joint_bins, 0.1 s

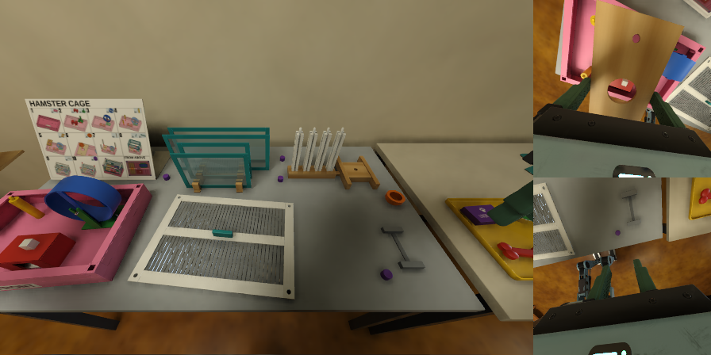R joints 152 74 -87 129 120 -110 61, 335 -329 1082, 1 0 -100, 0 -100 0, 40. L joints 130 76 -81 67 85 -109 4, 460 642 1016, -1 -1 -100, 22 -97 1, 103. Torso joints 373. Base. Head 0 45. Camera 208 0 1277, 71 0 -71, 0 -100 0

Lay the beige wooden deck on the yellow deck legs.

128 128 128 128 128 128 128 92 128 122 126 104 122 132 103 216 128 128 128 128 128 128
